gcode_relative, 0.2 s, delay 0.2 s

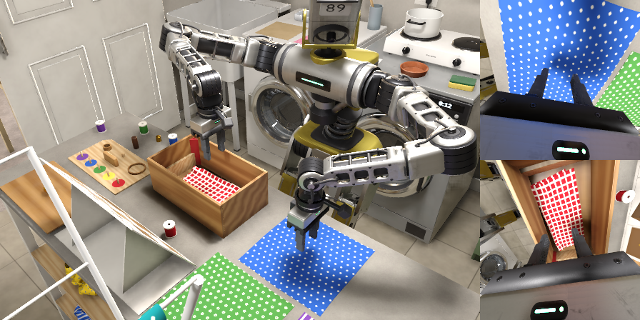R 403 -121 169, 0 -1 -100, 100 -1 0, 44. L 422 213 56, 0 0 -100, 100 0 0, 44. Base. Camera 1049 610 852, -57 -56 -59, -67 74 -5

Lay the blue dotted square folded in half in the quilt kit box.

T1 G91 G1 X7.3 Y42.4 Z-0.9 A-0.3 B0.2 C0.5 S44.1
T2 G91 G1 X0.5 Y32.3 Z2.9
